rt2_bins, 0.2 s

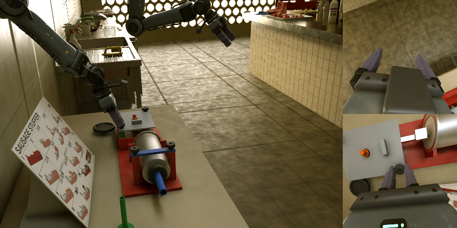R 145 -299 128, 33 18 -92, 50 -87 1, 27. L 467 274 347, 64 6 -77, -3 -99 -10, 94. Base. Camera 748 -1402 643, -31 88 -37, 95 32 -4

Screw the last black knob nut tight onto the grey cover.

0 129 127 127 128 128 128 216 128 128 128 128 128 128 0 128 128 128
